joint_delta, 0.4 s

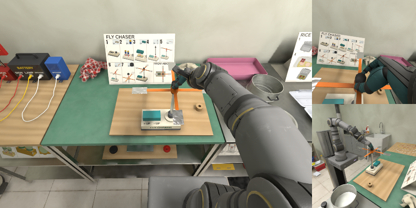R joints 9 -15 11 126 29 24 15, 466 86 284, 20 52 -83, 93 -38 -1, 15, tips 12 18 105, 13 55 105, 6 38 52. Torso joints 550. Base. Head 1 50. Camera 16 160 698, 64 1 -77, 1 -100 0

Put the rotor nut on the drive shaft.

R486506483500515501463485t500505499i500496500m500500500 E500500
